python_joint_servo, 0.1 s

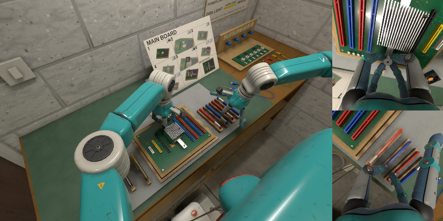R joints 49 81 -54 135 -106 72 -25, 369 -286 959, 24 14 -96, 6 -99 -13, 13, tips 0 -14 123, 95 0 110, 0 13 123, -90 0 114. L joints 89 6 -76 54 -92 84 -143, 494 -55 942, 0 -1 -100, -88 47 0, 20, tips 0 17 123, 16 0 123, 0 -16 123, -17 0 123. Torso joints 478. Base. Camera 158 162 1521, 51 -35 -79, -58 -81 -2
right.servo_j([0.860, 1.410, -0.937, 2.361, -1.850, 1.252, -0.437])
right.gripper.move(0.013)
right.move_thumb(0.000, -0.014, 0.123)
right.move_index(0.095, 0.000, 0.110)
right.move_middle(0.000, 0.013, 0.123)
right.move_ring(-0.090, 0.000, 0.114)
left.servo_j([1.548, 0.109, -1.332, 0.948, -1.611, 1.470, -2.503])
left.gripper.move(0.020)
left.move_thumb(0.000, 0.017, 0.123)
left.move_index(0.016, 0.000, 0.123)
left.move_middle(0.000, -0.016, 0.123)
left.move_ring(-0.017, 0.000, 0.123)
torso.move(0.478)
base.move(0.000, 0.000, 0.000)

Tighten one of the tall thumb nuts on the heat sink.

right.move_thumb(0.000, -0.013, 0.123)
right.move_index(0.097, 0.000, 0.108)
right.move_ring(-0.095, 0.000, 0.110)
left.servo_j([1.548, 0.111, -1.332, 0.953, -1.614, 1.468, -1.983])
left.gripper.move(0.022)
left.move_index(0.017, 0.000, 0.123)
left.move_middle(0.000, -0.017, 0.123)
left.move_ring(-0.018, 0.000, 0.123)
